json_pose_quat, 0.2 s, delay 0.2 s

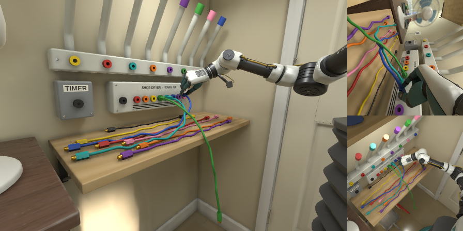R 583 -472 923, 66 -24 -71, 47 87 15, 6, tips 16 29 124, 16 55 126, 6 46 62, -10 43 55, -22 43 50. Base. Camera 328 265 979, 37 -91 -20, -92 -38 3
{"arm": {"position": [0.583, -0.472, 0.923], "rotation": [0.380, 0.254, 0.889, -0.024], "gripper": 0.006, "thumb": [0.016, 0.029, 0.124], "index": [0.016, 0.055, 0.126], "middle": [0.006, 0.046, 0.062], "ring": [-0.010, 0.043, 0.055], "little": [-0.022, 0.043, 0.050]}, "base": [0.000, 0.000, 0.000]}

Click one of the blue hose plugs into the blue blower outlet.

{"arm": {"position": [0.596, -0.471, 0.921], "rotation": [0.383, 0.205, 0.901, 0.009], "gripper": 0.000, "thumb": [0.016, 0.048, 0.118], "index": [0.020, 0.035, 0.117], "middle": [0.006, 0.045, 0.063], "ring": [-0.011, 0.043, 0.056], "little": [-0.021, 0.042, 0.051]}}
